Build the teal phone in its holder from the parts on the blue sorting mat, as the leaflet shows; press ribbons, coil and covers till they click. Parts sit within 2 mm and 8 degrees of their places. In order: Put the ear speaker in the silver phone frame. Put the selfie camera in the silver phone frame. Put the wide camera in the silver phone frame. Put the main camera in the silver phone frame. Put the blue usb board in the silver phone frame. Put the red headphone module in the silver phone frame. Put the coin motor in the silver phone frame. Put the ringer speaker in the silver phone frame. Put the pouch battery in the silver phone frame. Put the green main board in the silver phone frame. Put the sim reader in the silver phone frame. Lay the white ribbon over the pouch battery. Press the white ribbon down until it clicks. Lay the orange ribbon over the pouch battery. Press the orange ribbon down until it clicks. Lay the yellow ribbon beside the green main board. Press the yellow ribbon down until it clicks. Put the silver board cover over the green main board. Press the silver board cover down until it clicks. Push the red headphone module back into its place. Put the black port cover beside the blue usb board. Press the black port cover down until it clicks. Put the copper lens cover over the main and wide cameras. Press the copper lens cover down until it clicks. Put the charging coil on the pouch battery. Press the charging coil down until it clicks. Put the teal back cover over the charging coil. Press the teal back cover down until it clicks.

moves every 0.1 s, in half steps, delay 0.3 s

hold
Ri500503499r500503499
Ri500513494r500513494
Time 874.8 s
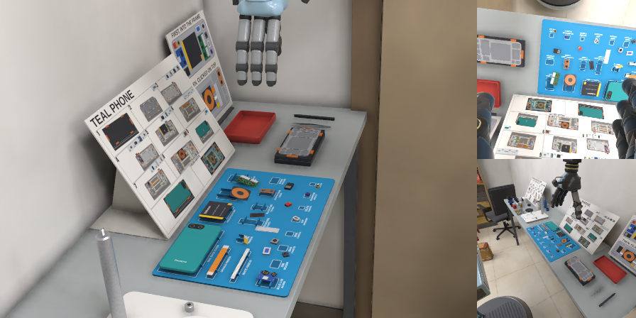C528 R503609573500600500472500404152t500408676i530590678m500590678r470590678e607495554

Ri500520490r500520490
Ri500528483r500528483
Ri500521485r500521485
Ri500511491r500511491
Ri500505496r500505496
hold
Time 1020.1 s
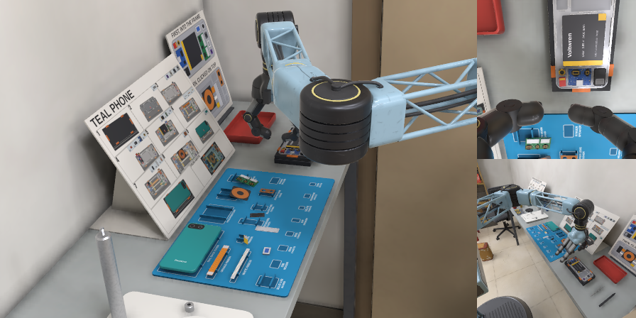C528 R509671604498600502591502459026t500474658i530621660m500523660r470621660e527608486

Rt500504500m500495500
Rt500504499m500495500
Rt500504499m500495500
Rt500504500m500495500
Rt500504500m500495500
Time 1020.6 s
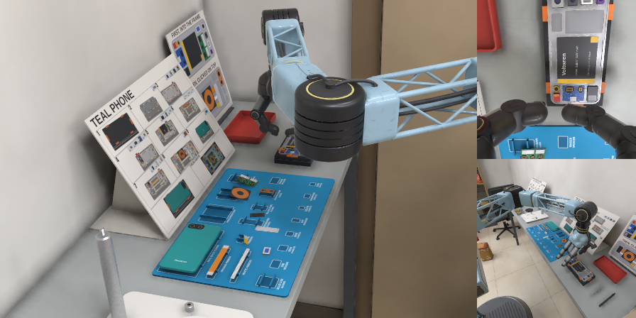C528 R512672607499600502592502460014t500478659i530621660m500515660r470621660e525609490

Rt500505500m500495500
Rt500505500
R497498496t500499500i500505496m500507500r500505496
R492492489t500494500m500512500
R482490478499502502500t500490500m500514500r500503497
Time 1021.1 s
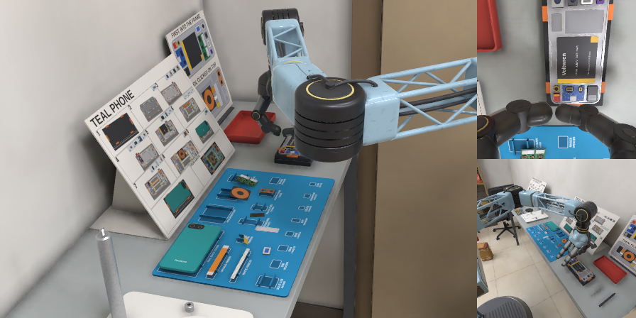C528 R512671607499600502592502460001t500484658i530621660m500508660r470621660e525609490

R468490460498504504500t500488501i500501499m500513500e513496468
R455496445498504504500t500488500m500512500e518500458
R445500434498504504500t500488501m500512500e523500451
R441508429496506503500t500490499m500509500e522498453
R441516428496506503500e522508453
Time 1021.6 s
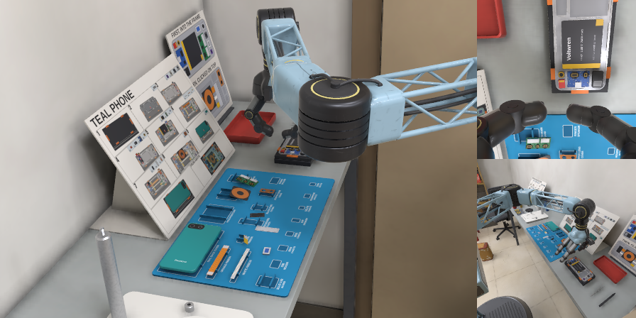C528 R507670602498600502591503458025t500475659i530625657m500523660r470625657e527608487

R444520431498506504500e523508456
R454534443497504505500e520514463
R465538457498504504500
R480534477498502504500
R492524489
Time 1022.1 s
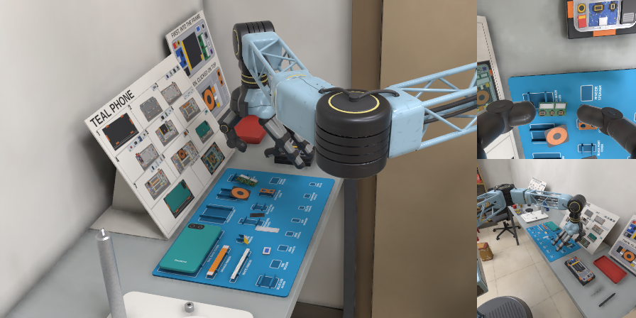C528 R493673584496600501588504453046t500464658i530625657m500534660r470625657e532609475

R498514499
hold
hold
hold
R502516501498500499500e497514505
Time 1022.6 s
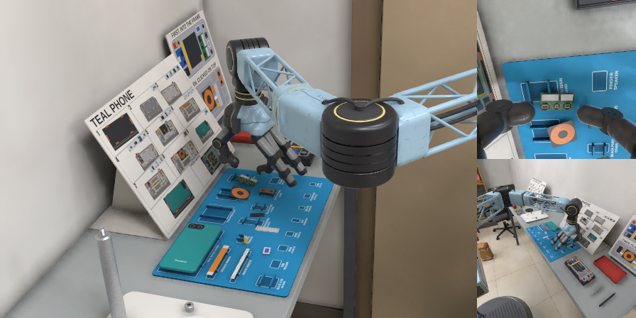C528 R489680580494600500588505452047t500463658i530625657m500534660r470625657e535611471

R503530499496500498500e496520509
R502536501
R500526500
R500516500
R500510500
R500504500
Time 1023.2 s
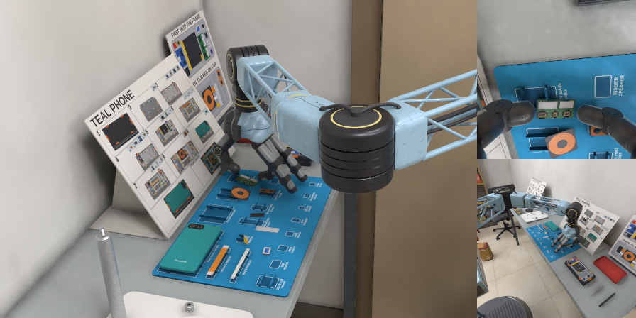C528 R489685580495600498588504452047t500463658i530625657m500534660r470625657e534614472

R500502500
R500502500t500501500m500499499
Rt500504500m500496499
Rm500495500
Rm500495500
Rt500505500m500495500
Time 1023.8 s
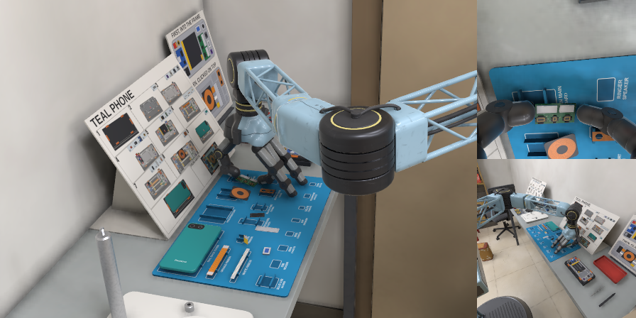C528 R489687580494600498588504452046t500464657i530625657m500533660r470625657e534615472

Rt500501500m500495500
Rt500501500i500498502m500499500r500498502
Ri500497503m500499499r500496503
Rr500495504
R500496500r500496503
R500492500
R504492500i500498502r500497502
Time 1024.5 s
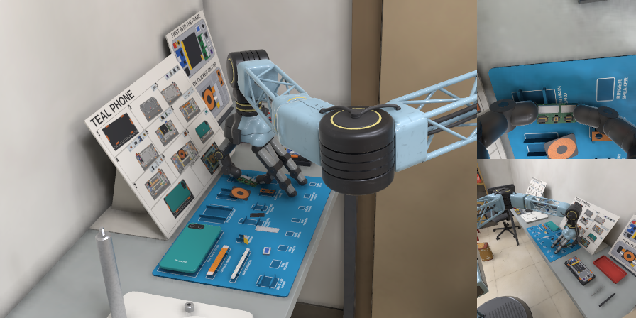C528 R489687580495600498588504452039t500467658i530624657m500529660r470623658e534615472

R514496498498500499500t500501500m500499500r500498502e503502495
R526498497500500496500m500499500e505506494
R536498495499500493500i500499501e506506492
R543498494499500493500t500501500m500499500e507500490
R546506493497500492500t500503500i500503497m500498501r500506494e505506489
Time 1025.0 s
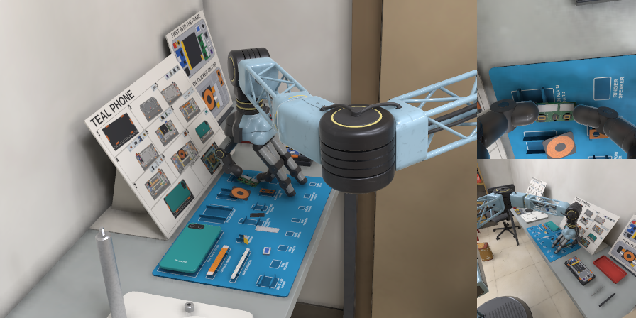C528 R490686579495600498588503452038t500468658i530622660m500529659r470618662e534614472

R543504494499500493500t500505500m500496501r500507494e506502487
R538504494499498493500t500505500m500496501r500506495e506506492
R529502496499500493500t500504500m500495500
R514504498t500504500m500495500
Rm500495500
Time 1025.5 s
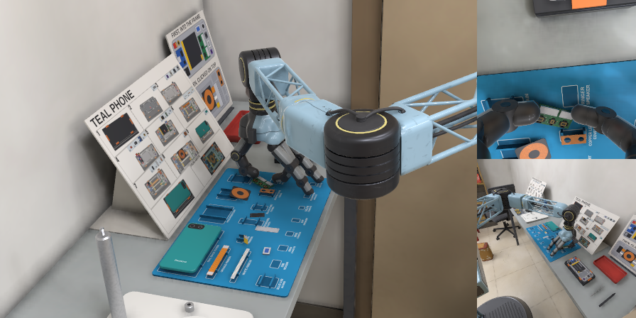C528 R500686578500600497588498452033t500470658i530621660m500526660r470622659e536616469

R500500500t500503500m500495500
Rt500504500m500495500
Rt500504500m500495500
Rt500505499m500495500
Rt500505499m500495500
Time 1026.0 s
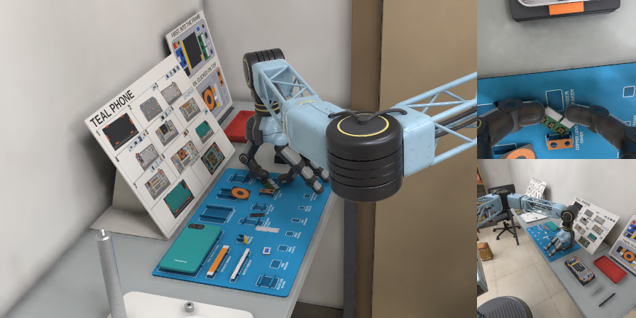C528 R504687577504600497588495452021t500475659i530621660m500519660r470625657e536616469

Rt500505499m500495500
Rt500505499m500495500
Rt500506499m500498500
Rt500506499m500500499
R500498500t500507498
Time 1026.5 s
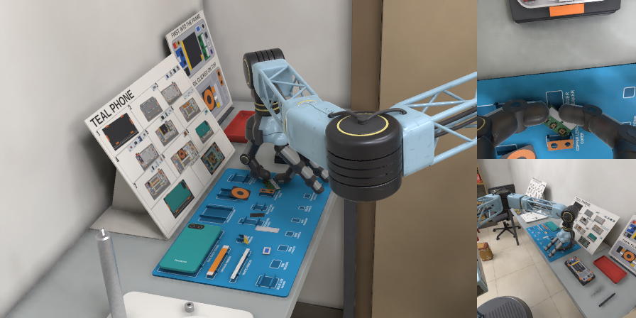C528 R504687578504600496588495452009t500479659i530621660m500512660r470625657e536616469

R501498503t500507498
R503498508t500507498
R502500514500498500500t500507498
R499500517500490500500
R497500516500482500500t500500499e491506514
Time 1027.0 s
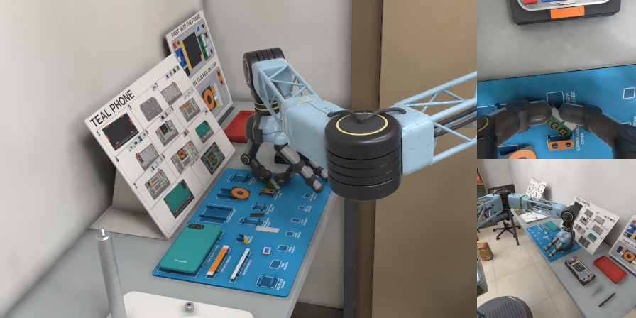C528 R504686578504600496588495452007t500483660i530621660m500513661r470625657e536616469

R498500514500474500500t500500499i500502498m500498499r500497503e495510511
R498500513500470500500i500501499m500497499r500495504e496510509
R497498510500472500500i500501499
R499504506500480500500i500503498r500498501
R496500503500488500500t500499500i500504497m500501500r500502499
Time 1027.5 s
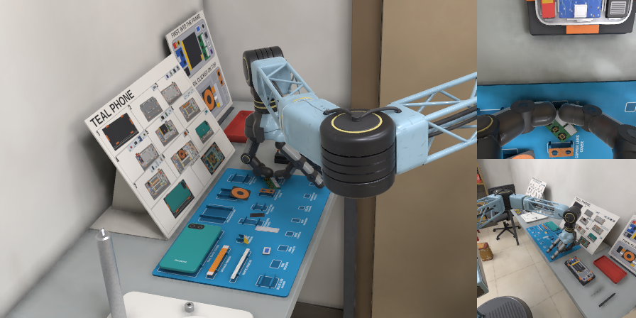C528 R504687581504600497592495462002t500487658i530621661m500512660r470625657e534617472

R499498502t500495500m500505500r500503497
Rt500492500i500503497m500508500r500504497
hold
Ri500504496
hold
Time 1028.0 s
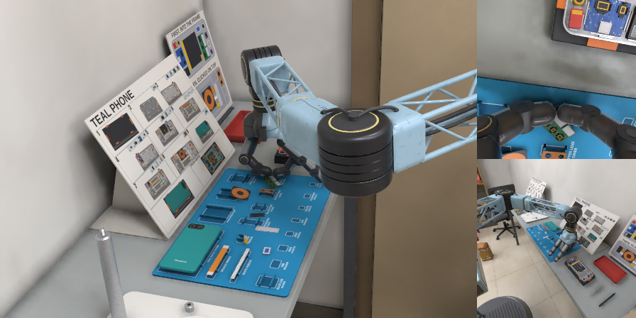C528 R503687583504600497597495477002t500486658i530622659m500512660r470622659e534616474

hold
hold
R500496500t500496500m500504500
R500492500t500499500m500501500
R500488500t500496500m500504500
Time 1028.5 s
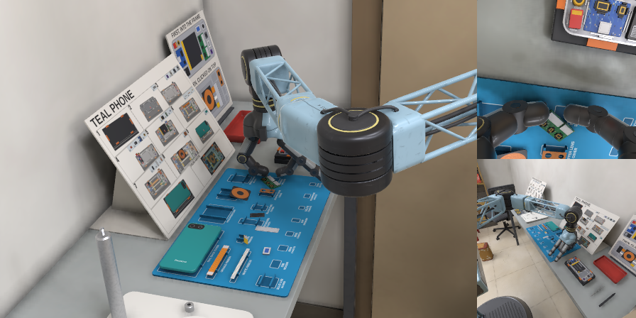C528 R503687583504600497597495477015t500480658i530622660m500518660r470625657e534616474

R501486498500502500500t500494500m500506500
R502490496502510501500t500490501m500509501e503500495
R503494495502520501500t500488502m500511501e505504494
R503500495502526501500t500490500m500509500
R502496496500524500500
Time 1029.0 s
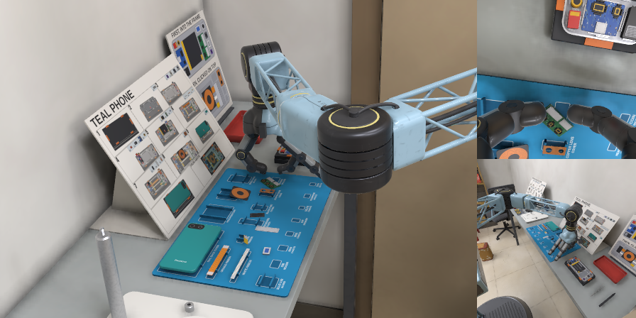C528 R503684583504600497597495476026t500475658i530622660m500524660r470625657e534615473

R504502497500522500500
R500498496499522502500e502500496
R503498495501522503500
R503498495502522501500
R502498496502522501500
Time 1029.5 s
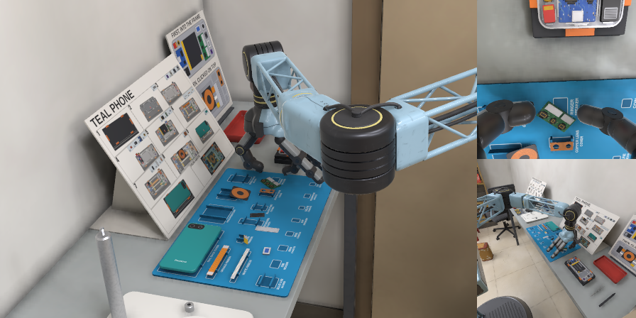C528 R504684582503600498590496457047t500464658i530622660m500534660r470625657e534614472

R502498496500522500500e503500495
R502500496499522502500
R501498494499522502500
R501498494501522503500
R503498495502520501500e506504492
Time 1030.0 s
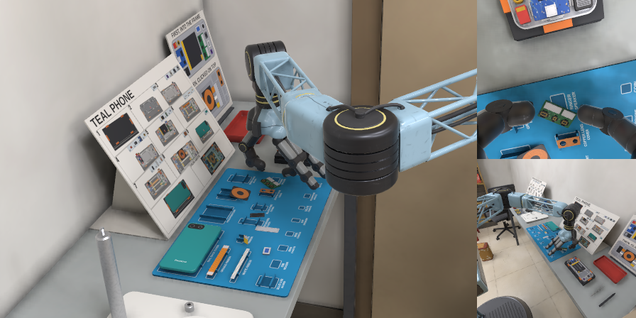C528 R504683581502600498580497440047t500463658i530622660m500534660r470625657e535614470

R503498495502522501500
R502498496500524500500
R502500496500518500500
R500500500500508500500
hold
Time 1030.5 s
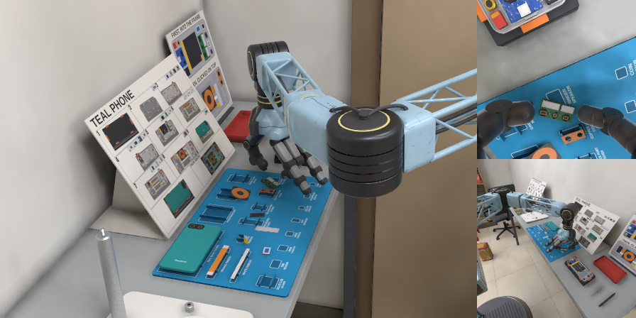C528 R504683579501600498567498426047t500463658i530622660m500534660r470625657e536614469

hold
hold
R499504493500514500500
R498510486500526500500
R497516488500524500500e508508488
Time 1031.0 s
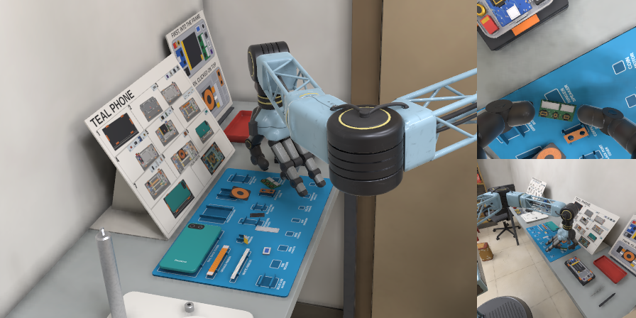C528 R504683579501600498563498422047t500463658i530622660m500534660r470625657e537613468

R498518495e504516495
R500516500
R500510500
R500506500
hold
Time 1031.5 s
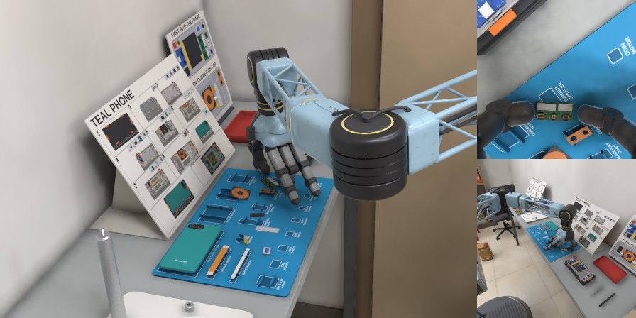C528 R504686577501600498551498414047t500463658i530622660m500534660r470625657e538614467

hold
Rt500501500i500503497m500498500
Rt500504500m500495500
hold
Rm500495500
Rt500504500m500495500
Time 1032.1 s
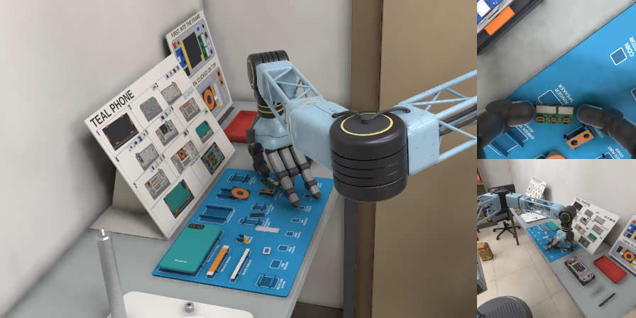C528 R504687577501600498552498414046t500464658i530621660m500533660r470625657e538615467

Rt500506500m500495500
Rt500502499i500503497m500498499r500499501
Rt500501499i500502498r500497502
Ri500501499r500497503
Rt500501500
Rm500499500r500496503
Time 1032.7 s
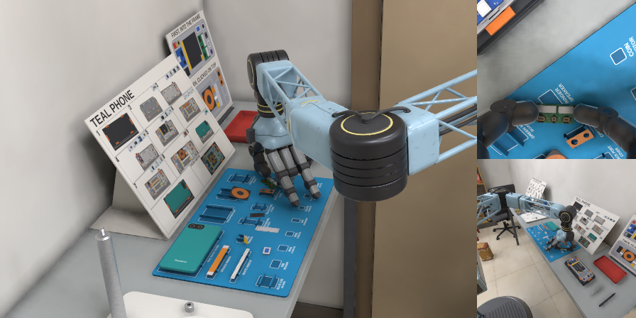C528 R504687577500600498552498414039t500467659i530621661m500529661r470625657e538615467

Ri500502498r500498502
Rr500498501
Rr500498501
R500494500r500499500
R502482501r500503497
R505468509502496501500
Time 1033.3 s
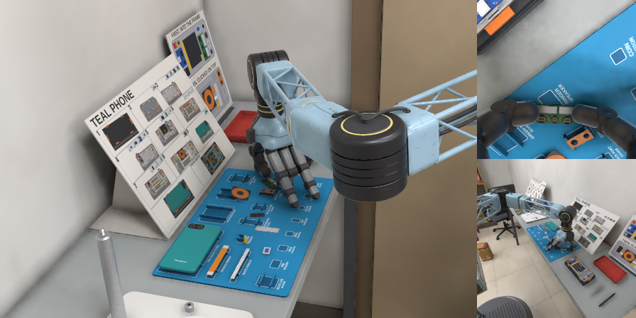C528 R504687577501600498552498414037t500468658i530618663m500528660r470621660e538615467

R510454520502488501500e493482510
R520448543503480499500e483484527
R532450567503472499500e471482546
R543462587503468499500
R546470598503466499500
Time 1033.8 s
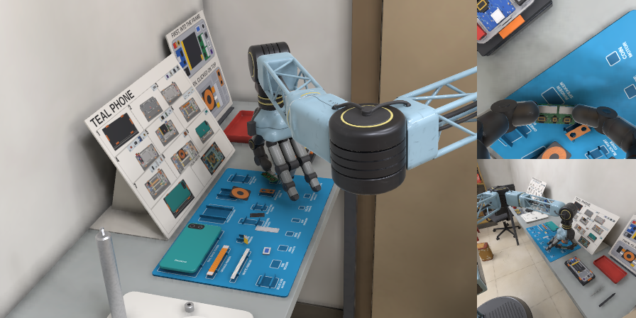C528 R505681578500600499555499416037t500468658i530617664m500528660r470615665e537611468

R547480602504466497500e459498580
R548488603504466497500e462512584
R548498603505466498500e465514587
R550502604504466500500e468502589
R550518599504466500500e473514589
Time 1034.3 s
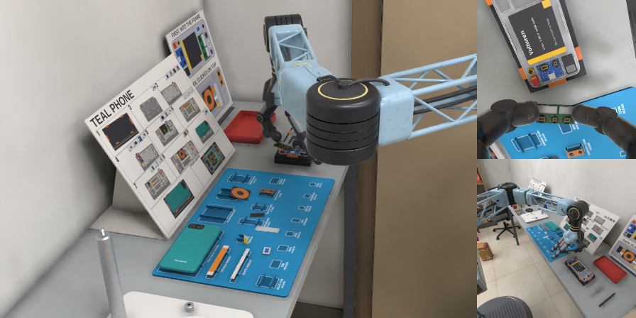C528 R515672599500600501575500434037t500468658i530617664m500528660r470615665e528607483

R544522594504468500500e476514586
R537534575503474499500e482522569
R524536547503484499500e490526544
R509522522502492501500e498516519
R504512506
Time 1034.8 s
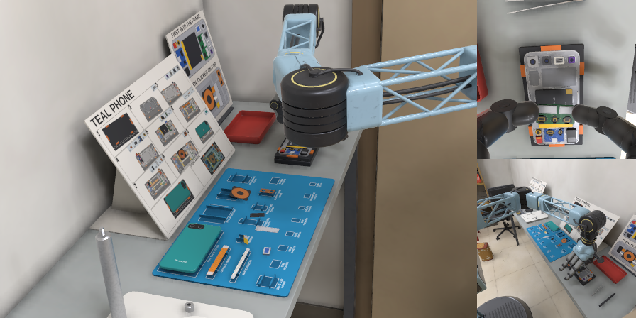C528 R527674624500600504591502460037t500468658i530617664m500528660r470615665e521609506

hold
hold
hold
hold
hold
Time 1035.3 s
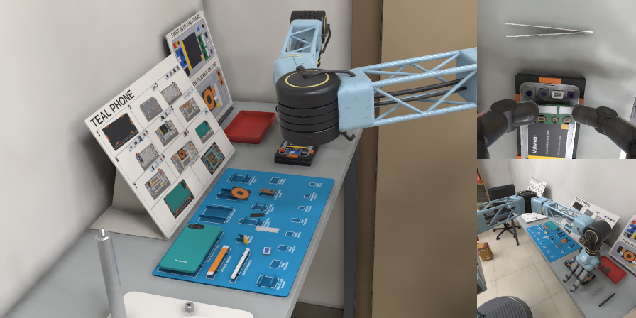C528 R530680631499600504594502467037t500468658i530617664m500528660r470615665e519613512

R497506501
R496512503497500501500
R499514502
R499510502
R501506498
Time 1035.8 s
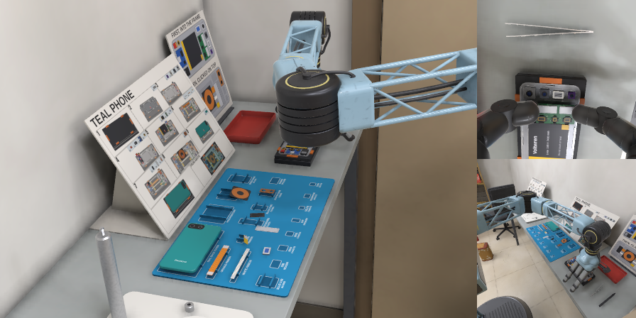C528 R530680631499600504594502467037t500468658i530617664m500528660r470615665e519613512

hold
R501502498t500502499
R502502496
R503502495
hold
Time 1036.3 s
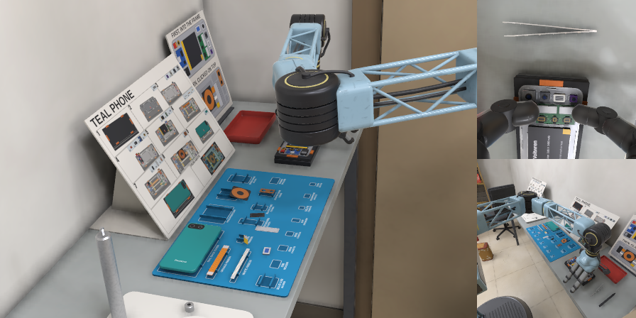C528 R529682631499600503594502467036t500468658i530617664m500528660r470615665e519613513

R501502498496500498500
R500502500492500498500
R501502503492500498500
R500502504t500501500i500503497r500505496
R499502502498500499500i500501499r500502499e499508506
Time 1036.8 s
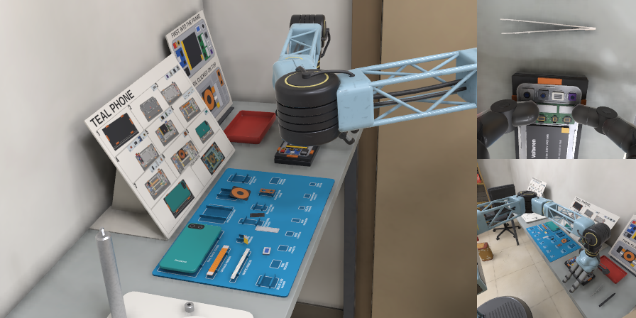C528 R530682630499600502594501467037t500468658i530617664m500528660r470615665e519613513

Rt500499500i500501500m500501500r500501500
hold
Rt500498500m500501500r500499501
Rt500498500i500500501m500502500
Rt500495500i500501500m500504500
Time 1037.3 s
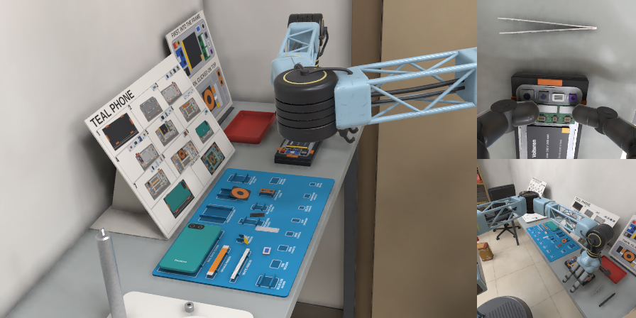C528 R530682631500600498594499467037t500468658i530615665m500528660r470616664e519612516

Rm500505500
Rt500495501
Rm500503501
Rt500499500i500510491r500509492
Rt500500501i500509492m500499500
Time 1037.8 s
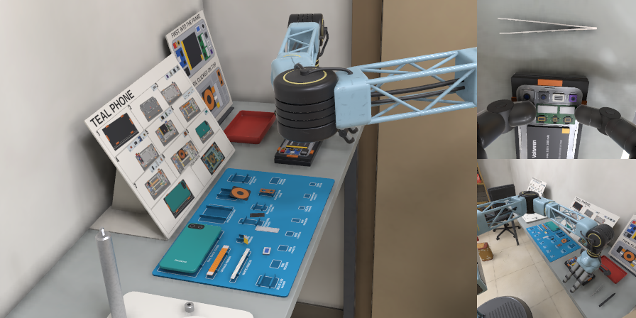C528 R530682631500600499594500467044t500464657i530614666m500532659r470615665e519612516

Ri500507494r500506495
Ri500504496r500499501
Ri500503497r500496503
Rr500498501
R501492498i500504497r500498501
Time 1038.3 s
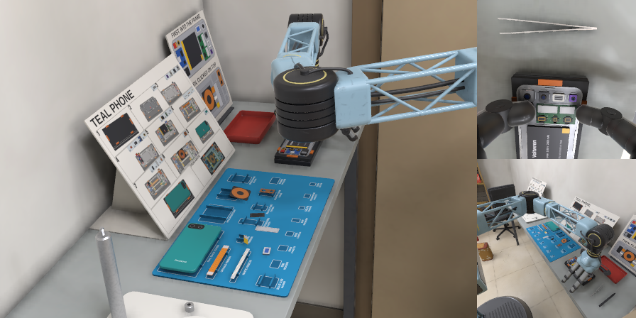C528 R530682631500600499594500467046t500464658i530618662m500532659r470623658e519612516

R498478495r500499501
R492466474
R484462441t500501500r500499501
R476466411t500502500i500505495m500498501r500506495e519488409
R474474397500502500500t500506500m500494501e529500394
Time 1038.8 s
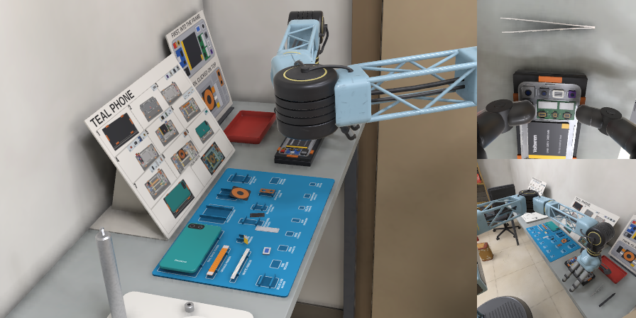C528 R529680630500600499594500467045t500463658i530619662m500532659r470619662e519611515

R472484391t500509500i500504496m500491501e533504389
R469484388500502500500t500510500m500489500e539492390
R475488404t500511500m500495500e538492407
R487500445t500505499
Rt500498499i500503497m500499499r500498502
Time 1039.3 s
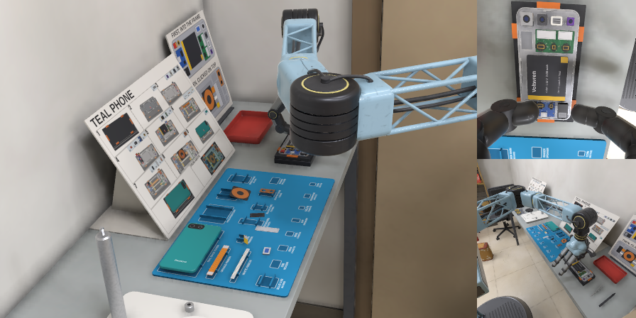C528 R523673607500600499594500466033t500470658i530620661m500526660r470624657e524608494

Rt500497499i500505496m500498500r500500499
R500500500500500500500t500501500m500497500
Rt500501500i500505496m500499500
Rt500502499i500501499m500499499r500501499
R500498496t500503500i500502498m500499500r500504496
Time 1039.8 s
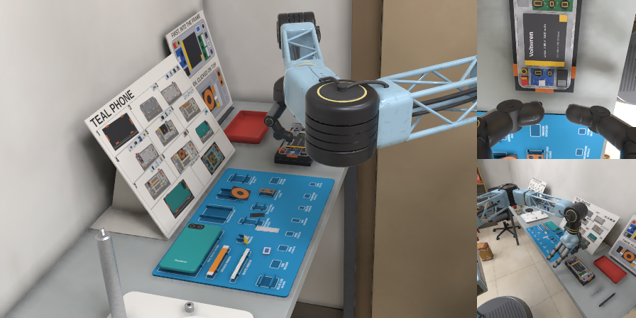C528 R521672597500600499594500465023t500474658i530621661m500521660r470623659e529607482

R495494482t500501500i500501499m500499500
R489490462i500499501m500499500r500503497e519496465
R483490434t500501500i500501499m500500501r500505495e531498440
R477492414500502500500m500499500e543502423
R473490398i500499500r500504496e555498413
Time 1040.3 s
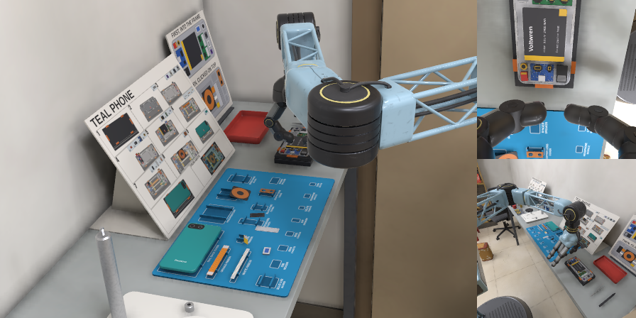C528 R520671595500600500594500465019t500476658i530624658m500519660r470619662e530607480

R473500394t500502500i500501499m500501500r500505496e559504413
R470500390m500501500e563502415
R471500393499502502500e564502422
R471500393r500504496e566500427
R471502393e566502432
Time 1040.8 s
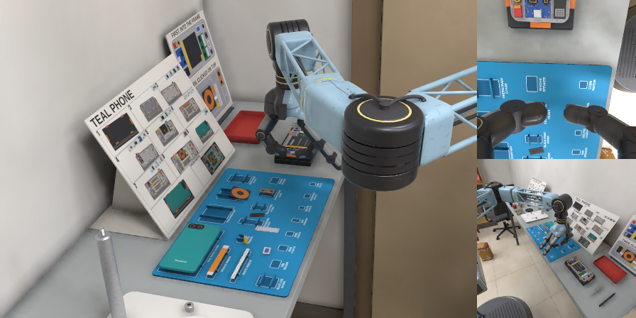C528 R514670572500600500593500464017t500478658i530624657m500519660r470619662e541607461

R470504390498500499500e565504438
R471506393r500504496e565504443
R471508393r500503497e563504446
R471512393497502501500e563504452
R472516391e561510456
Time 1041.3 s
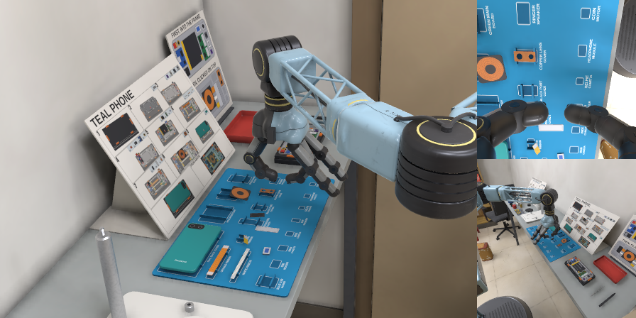C528 R506670545500600501593500463017t500478658i530625656m500519660r470621660e558608443

R472514396r500503497e558506461
R475528404e551514467
R477530418499500502500r500503497e542512473
R485532444r500503497e528516483
R492522470r500503497e515512492
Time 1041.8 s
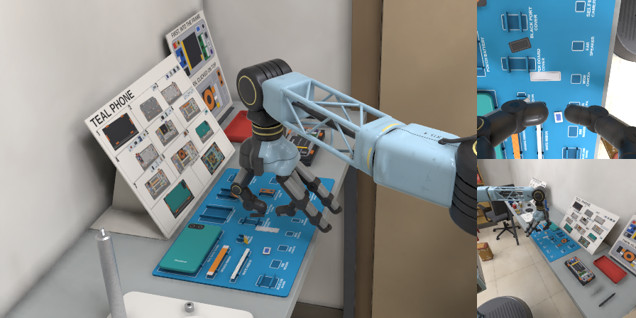C528 R500674518501600500592500462017t500478658i530625656m500519660r470619662e574610431

R498512490r500503497
hold
R500500500
hold
hold
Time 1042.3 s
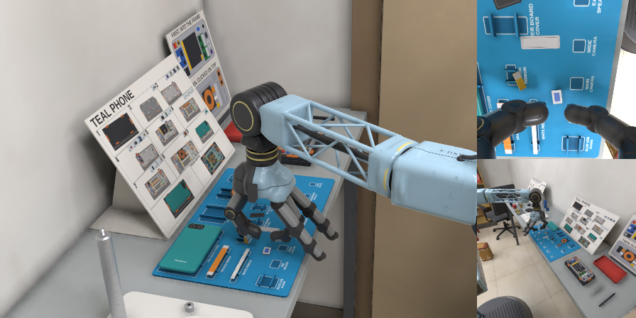C528 R497680508500600500592500462017t500478658i530625656m500519660r470616664e580613427

hold
Rr500506495
R501500503
hold
Rr500505496
Rr500505496
Rr500505496
Rr500504496
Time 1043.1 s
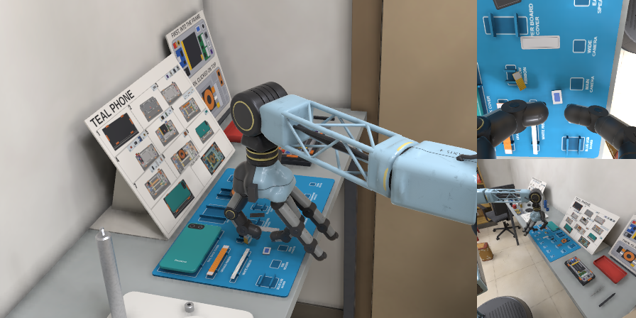C528 R497680508500600500592500462017t500478658i530625656m500519660r470618663e580613427

R502514501499502497500
R503530499497502496500r500503497
R503536499e496518503
R503528499r500503497
R502518501r500504496
